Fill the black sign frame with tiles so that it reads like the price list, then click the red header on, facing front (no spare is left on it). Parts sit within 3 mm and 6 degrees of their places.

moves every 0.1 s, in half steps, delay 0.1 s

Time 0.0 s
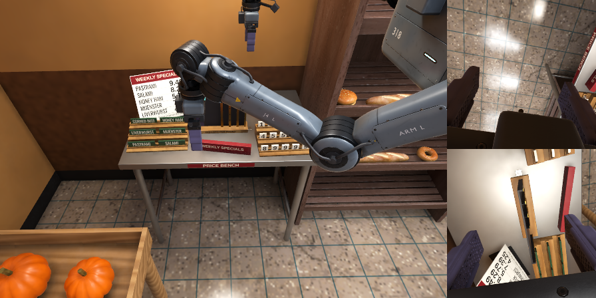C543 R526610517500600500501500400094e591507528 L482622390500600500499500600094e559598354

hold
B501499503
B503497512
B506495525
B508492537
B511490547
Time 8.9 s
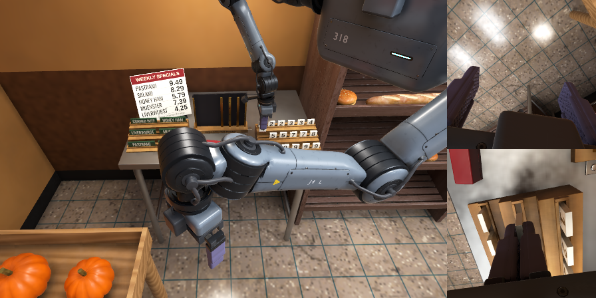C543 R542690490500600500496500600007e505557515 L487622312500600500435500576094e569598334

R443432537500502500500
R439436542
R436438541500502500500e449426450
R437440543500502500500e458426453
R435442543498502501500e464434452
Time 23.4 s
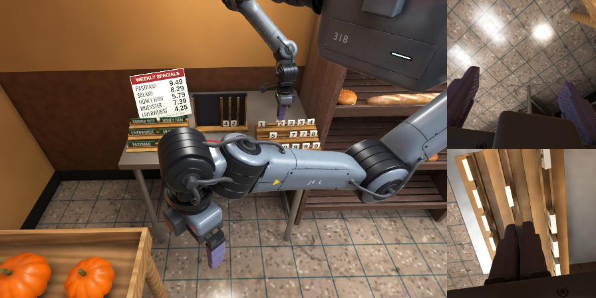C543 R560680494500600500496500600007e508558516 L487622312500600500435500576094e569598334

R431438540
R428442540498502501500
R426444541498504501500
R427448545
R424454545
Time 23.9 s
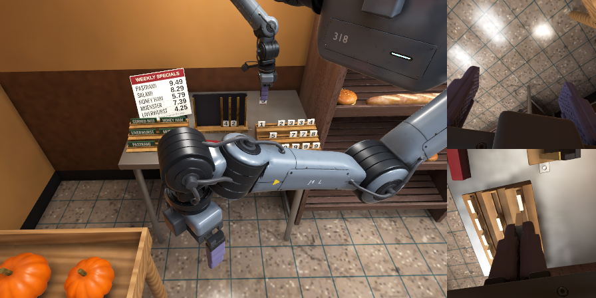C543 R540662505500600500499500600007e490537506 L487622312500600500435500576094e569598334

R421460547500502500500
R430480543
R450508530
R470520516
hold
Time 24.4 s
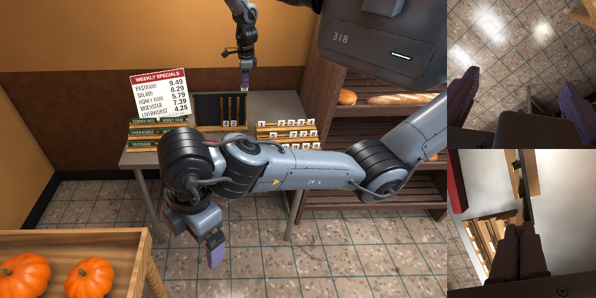C543 R521655516500600500500500600007e482525496 L487622312500600500435500576094e569598334

hold
R500500500
hold
R501508502
R501522502
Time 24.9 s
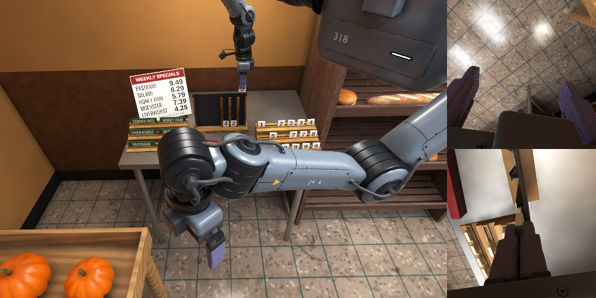C543 R520657517500600500500500600007e483525497 L487622312500600500435500576094e569598334

R501526502
R501522502
R501518502
R501522502
R501518502502500499515
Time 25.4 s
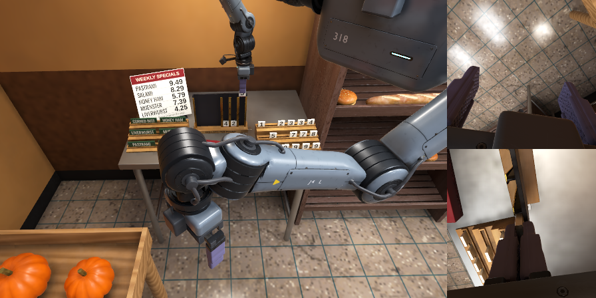C543 R520663518500600500500500600007e485529500 L487622312500600500435500576094e569598334

hold
R500502500500500500500
R500500500
hold
hold
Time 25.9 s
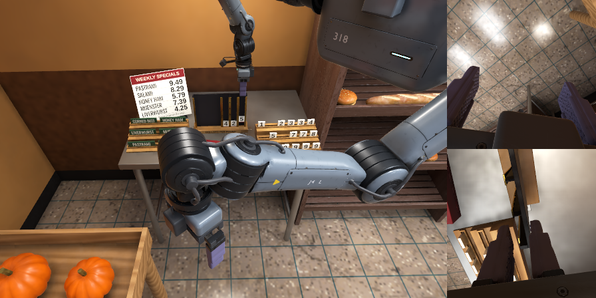C543 R520665518500600500500500600022e486531501 L487622312500600500435500576094e569598334

R508490497
R522474490
R544478479
R569500470500498500500
R585520461
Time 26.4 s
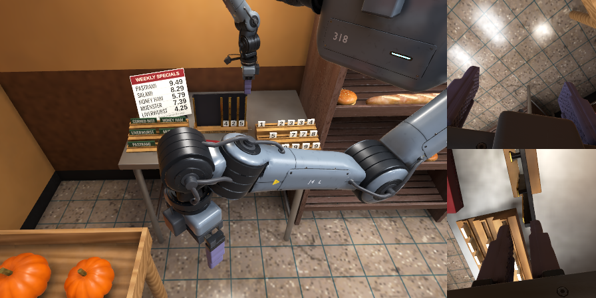C543 R527662515500600500499500600022e485530501 L487622312500600500435500576094e569598334

R587532460
R582536461500498500500
R580540462
R580544462500498500500
R579546463
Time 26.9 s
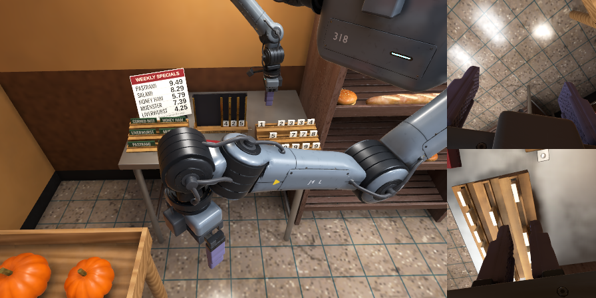C543 R551671503500600500498500600022e497545512 L487622312500600500435500576094e569598334

R577548464500498500500
R574552463
R573556465500498500500
R568560468
R555560474
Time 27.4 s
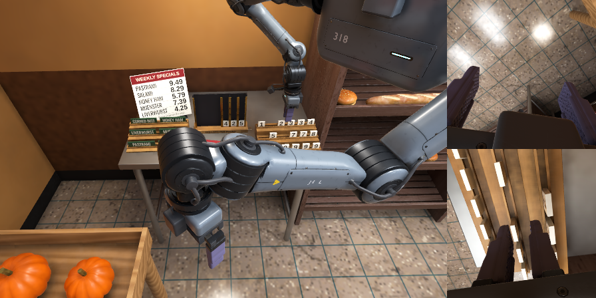C543 R572686493500600500496500600022e517565518 L487622312500600500435500576094e569598334

R537558484
R519542492
R505518497
hold
hold
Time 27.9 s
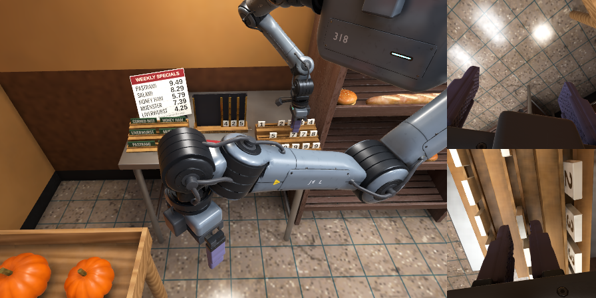C543 R579697490500600500496500600022e528577517 L487622312500600500435500576094e569598334

hold
R500512500
R500526500
R500528500
R500520500
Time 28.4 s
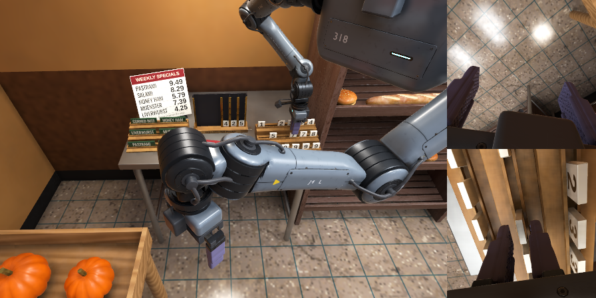C543 R579700490500600500496500600022e529578517 L487622312500600500435500576094e569598334

R500510500
hold
hold
R498500501500500500478
hold
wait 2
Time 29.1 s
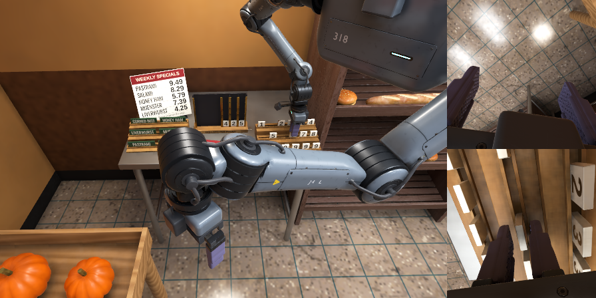C543 R579703490500600500496500600018e530579516 L487622312500600500435500576094e569598334

hold
hold
R501496502
R501470502
R498442501
R482426505
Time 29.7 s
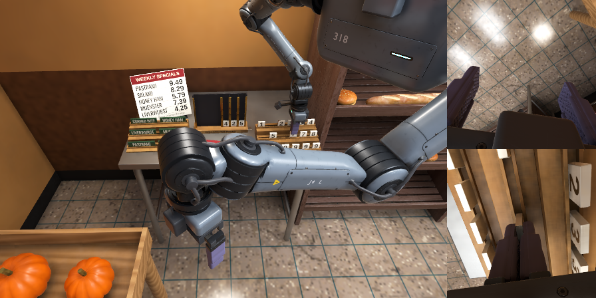C543 R579700490500600500496500600007e529578517 L487622312500600500435500576094e569598334

R462420512
R443426520
R428438525
R419444527498502501500
R416448529
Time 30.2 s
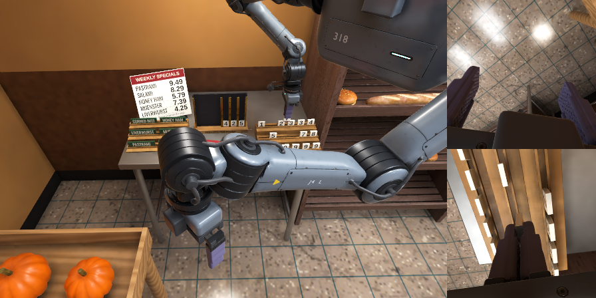C543 R567680495500600500496500600007e513561518 L487622312500600500435500576094e569598334

R416452529500502500500
R413456528
R413458528500502500500
R414458530
R412460531
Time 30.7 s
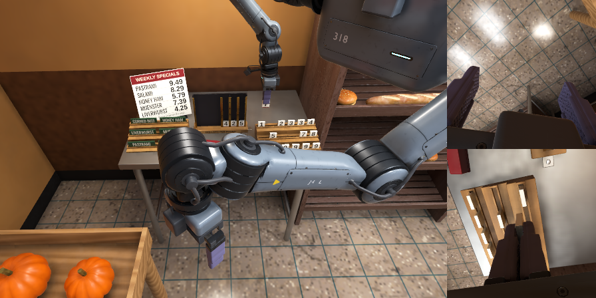C543 R543666503500600500498500600007e492540508 L487622312500600500435500576094e569598334

R409464531500502500500
R408466532
R408470532e470452450
R408476532e475460454
R412484531500502500500e483468465
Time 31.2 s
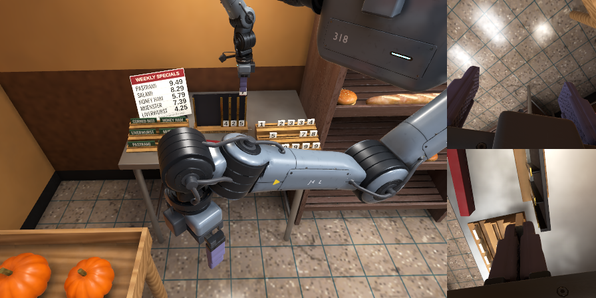C543 R518656512500600500499500600007e481523494 L487622312500600500435500576094e569598334

R428502525
R453520516
R478518508
R494506502
hold
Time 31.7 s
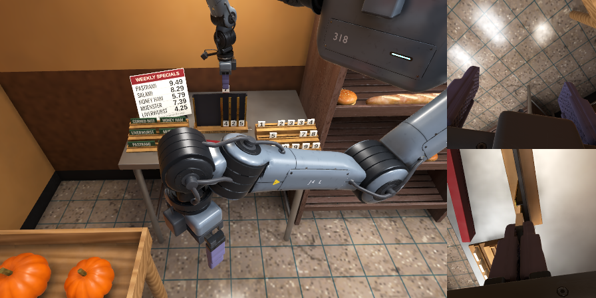C543 R501657517500600500500500600007e479520491 L487622312500600500435500576094e569598334

R500500500
hold
hold
R503500501
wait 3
R499514498
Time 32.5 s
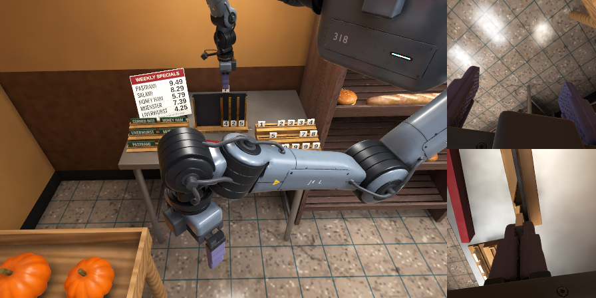C543 R501657517500600500500500600007e479520491 L487622312500600500435500576094e569598334

R497526499
R498524501
R499520503
R501520502
R500522500500500500515
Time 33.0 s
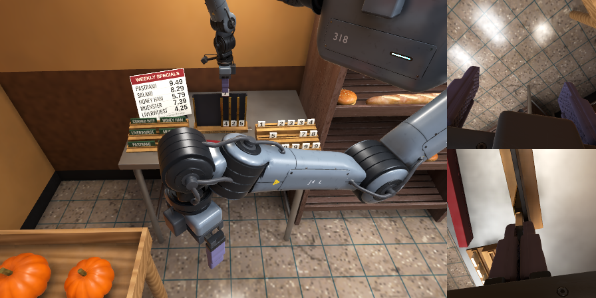C543 R501662518500600500500500600007e481524494 L487622312500600500435500576094e569598334

hold
R500504500
hold
hold
hold
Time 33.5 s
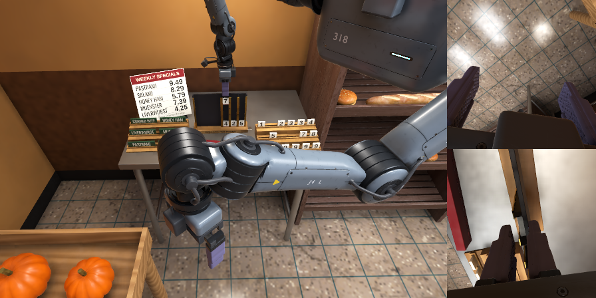C543 R501665518500600500500500600022e482526496 L487622312500600500435500576094e569598334

R503496501
R518478498
R535464495
R563472489500498500500
R589488485
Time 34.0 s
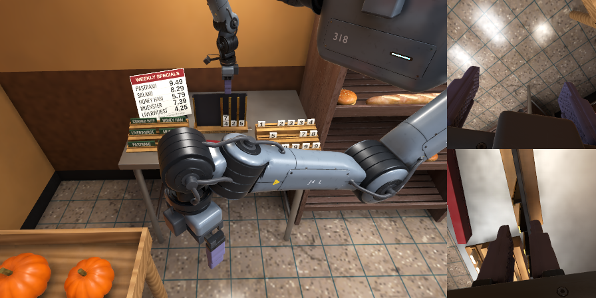C543 R505661517500600500500500600022e481523494 L487622312500600500435500576094e569598334

R601500484
R598508484500498500500
R598514484
R601518484
R598524484500498500500
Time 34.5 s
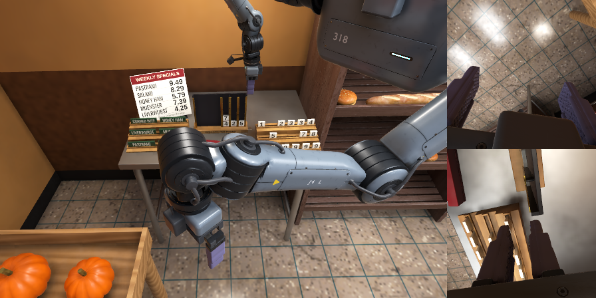C543 R531661513500600500498500600022e486532502 L487622312500600500435500576094e569598334

R595528483
R594532484
R595536486500498500500
R590544487
R585552485
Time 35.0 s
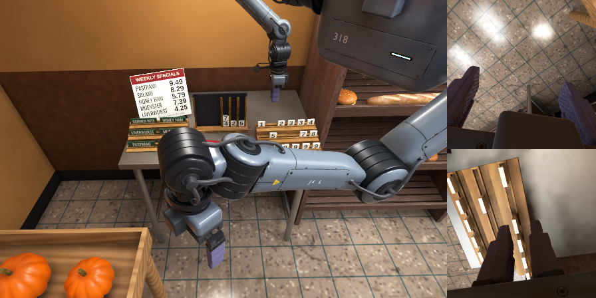C543 R558669508500600500497500600022e502550515 L487622312500600500435500576094e569598334

R577560486500498500500
R565568489e569570508
R542568493
R519558496
R507532500
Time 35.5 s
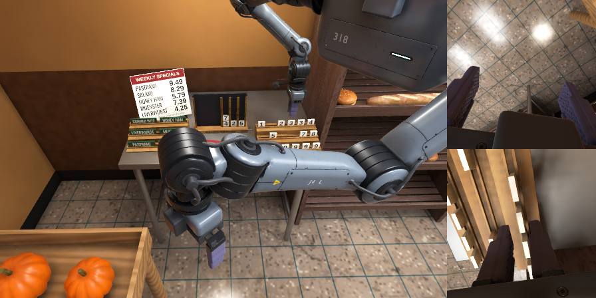C543 R577686505500600500495500600022e522568519 L487622312500600500435500576094e569598334

R502510499
hold
hold
hold
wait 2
R498498501
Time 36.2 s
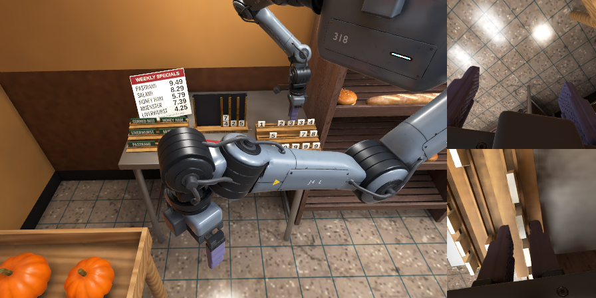C543 R578691505500600500495500600022e524571519 L487622312500600500435500576094e569598334

hold
hold
hold
R502516499
R502528499
R501528497
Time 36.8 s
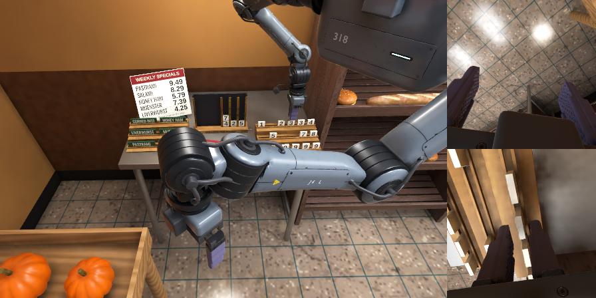C543 R578692505500600500495500600022e524571519 L487622312500600500435500576094e569598334

R499522498
R500514500
hold
hold
R498498501500500500478
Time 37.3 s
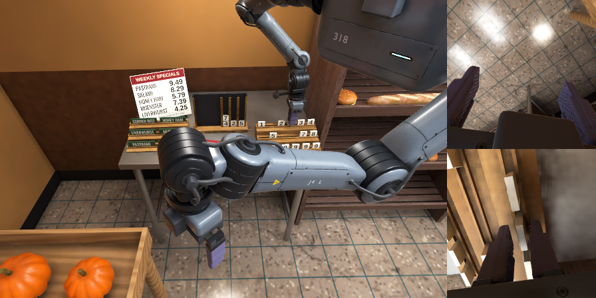C543 R578697504500600500495500600022e526574518 L487622312500600500435500576094e569598334

hold
R500500500
hold
hold
hold
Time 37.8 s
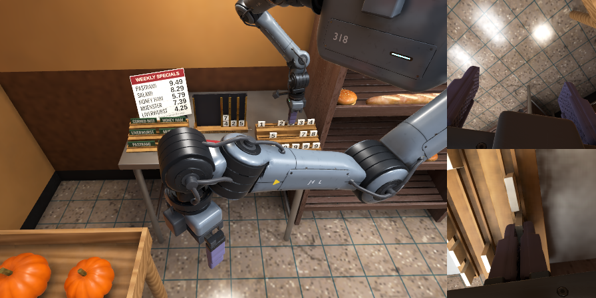C543 R578697505500600500495500600007e526574518 L487622312500600500435500576094e569598334

R500496500
R500472500
R498444501
R481426504
R460422508
R437428511498502501500
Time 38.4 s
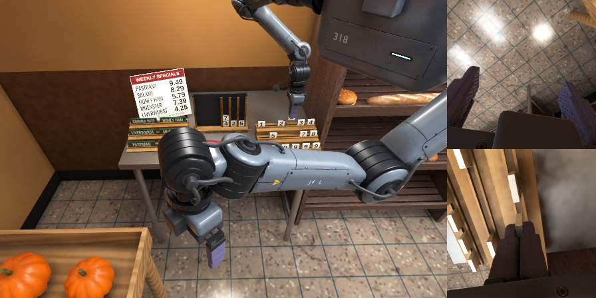C543 R577686505500600501495499600007e521567519 L487622312500600500435500576094e569598334

R424438513
R418444515
R415446515500502500500
R415448515
R414452516500502500500
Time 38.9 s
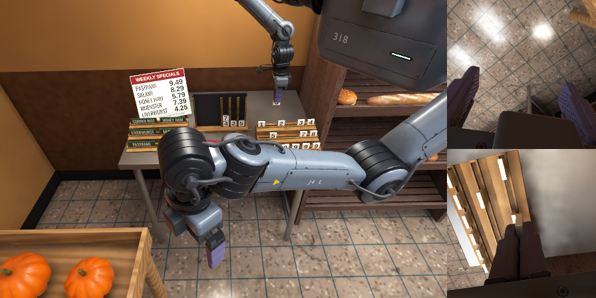C543 R556668509500600500497500600007e500548514 L487622312500600500435500576094e569598334

R414456516
R411458515
R409460516500502500500
R408464517
R406476519500502500500
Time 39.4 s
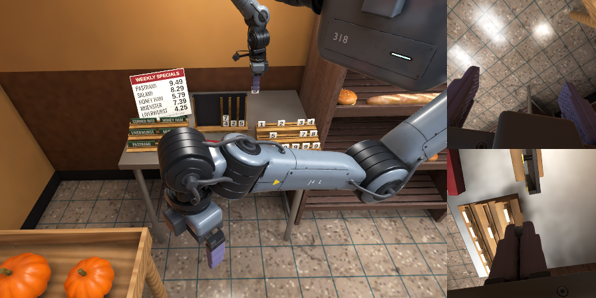C543 R531655513500600500498500600007e485528500 L487622312500600500435500576094e569598334

R409490516
R433516512
R462534509
R485526503
hold
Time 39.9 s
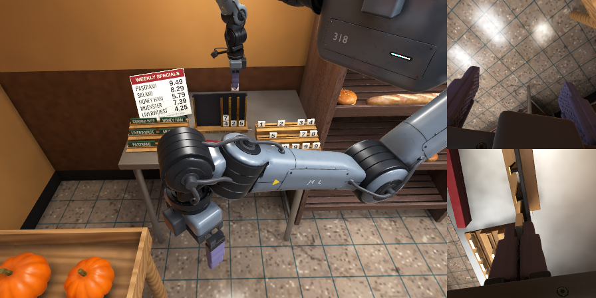C543 R511656517500600500499500600007e481521493 L487622312500600500435500576094e569598334

hold
R500500500
R500504500
R501514502
R499524503
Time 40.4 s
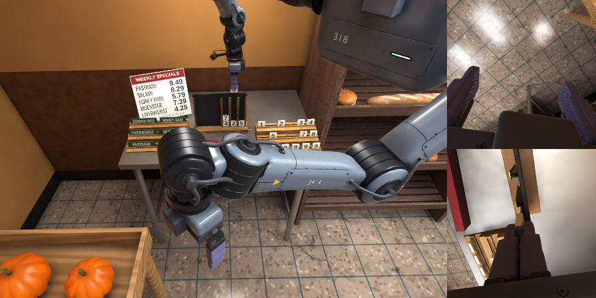C543 R511658517500600500499500600007e481522494 L487622312500600500435500576094e569598334

R499524503
R499518503
R501520502
R500522500500500500515
hold
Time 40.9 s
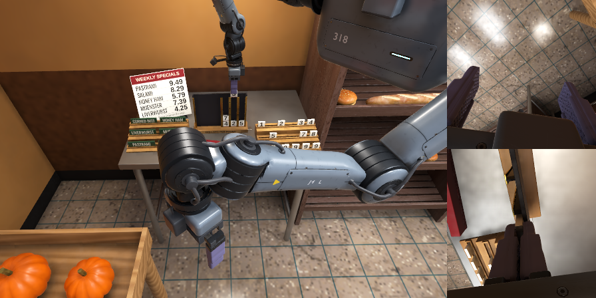C543 R511664518500600500499500600007e483526498 L487622312500600500435500576094e569598334

hold
R498500501
hold
hold
R502496499
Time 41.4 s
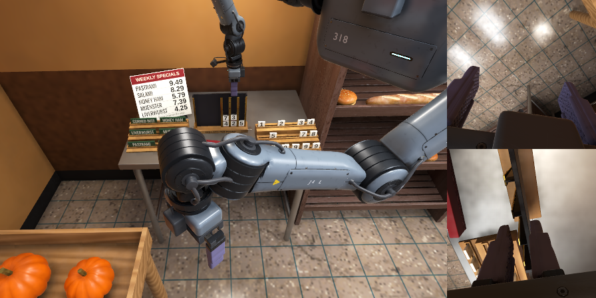C543 R511665518500600500499500600022e484527499 L487622312500600500435500576094e569598334

R513478494
R530462487
R558474472
R581498459
R592518454
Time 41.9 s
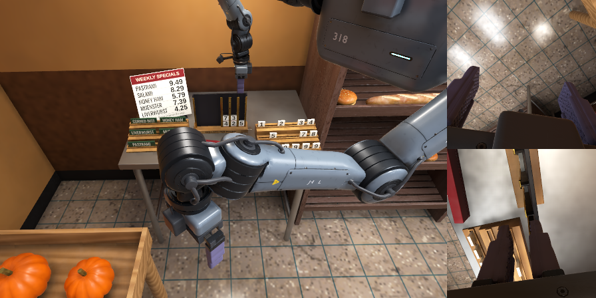C543 R520660513500600500499500600022e483525497 L487622312500600500435500576094e569598334

R590526455500498500500
R589532453
R588536454
R586538456498498501500
R584540457
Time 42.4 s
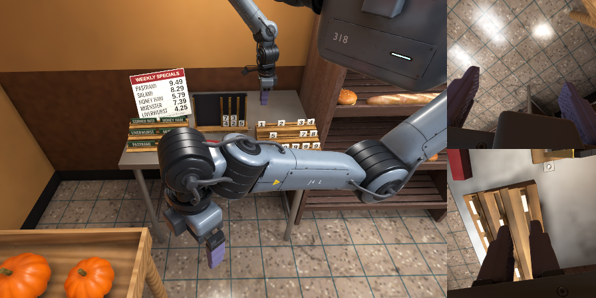C543 R545668500500600500498500600022e493540508 L487622312500600500435500576094e569598334

R583544458
R583546458500498500500
R581548459
R581548459
R579550460
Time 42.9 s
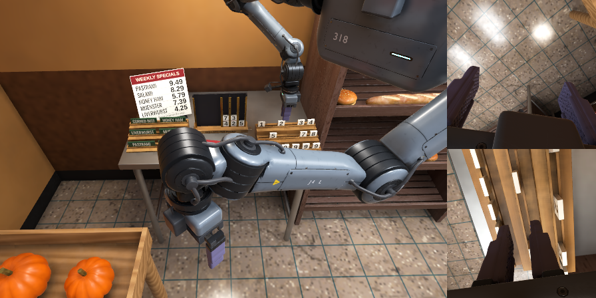C543 R568681488500600500497500600022e513562518 L487622312500600500435500576094e569598334

R579554460500498500500
R575558461
R569562462
R551560475
R531552486
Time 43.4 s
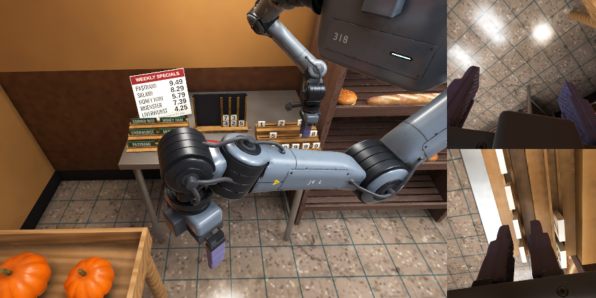C543 R589697478500600500496500600022e537582516 L487622312500600500435500576094e569598334

R513530494
hold
R500500500
hold
hold
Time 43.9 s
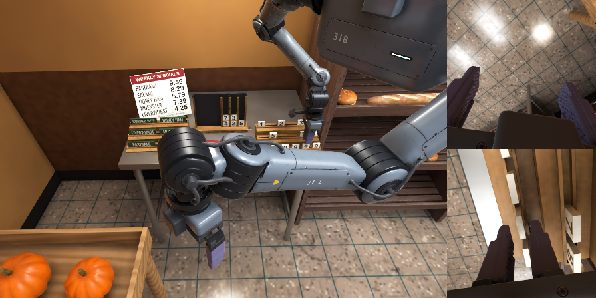C543 R591703476500600500496500600022e542587513 L487622312500600500435500576094e569598334

hold
R498514501
R500526500
R499526498
R500522500
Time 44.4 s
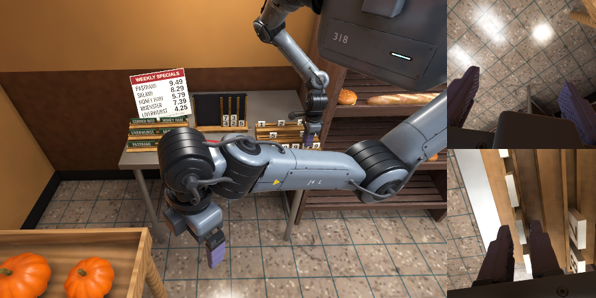C543 R591706476500600500496500600022e543589513 L487622312500600500435500576094e569598334

R498512501
hold
hold
R500500500502500499478
hold
R500500500
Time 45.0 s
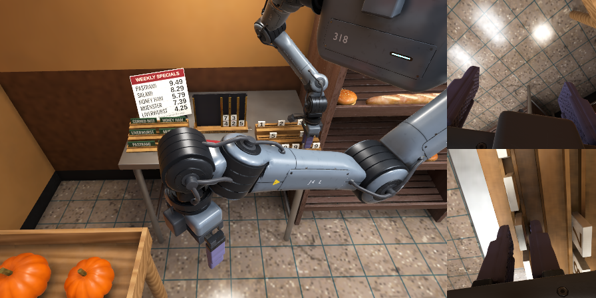C543 R591709476500600500496500600022e543590512 L487622312500600500435500576094e569598334

hold
hold
hold
R500494500
R500470500
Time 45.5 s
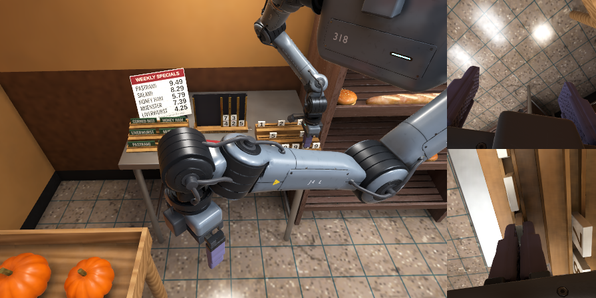C543 R591709476500600500496500600007e543590512 L487622312500600500435500576094e569598334

R497444502
R477430513
R455428526498500501500
R437434536
R429440542
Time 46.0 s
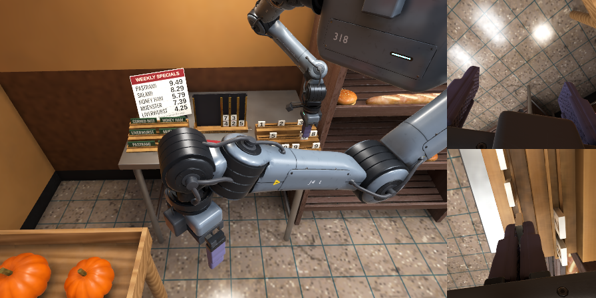C543 R586694479500600500496500600007e535581517 L487622312500600500435500576094e569598334

R425444542500502500500
R422446542
R423448543500502500500
R423448543
R423450543
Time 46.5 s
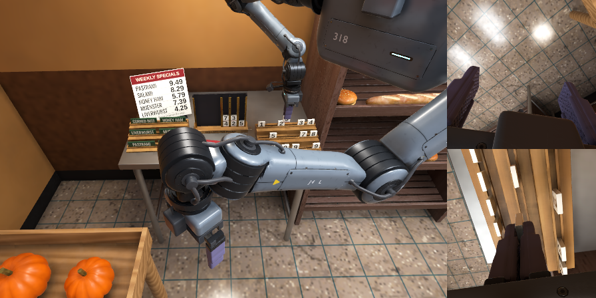C543 R566678491500600500497500600007e512561518 L487622312500600500435500576094e569598334

R424450545500502500500
R422452546
R421454544500502500500
R420454546
R420456546
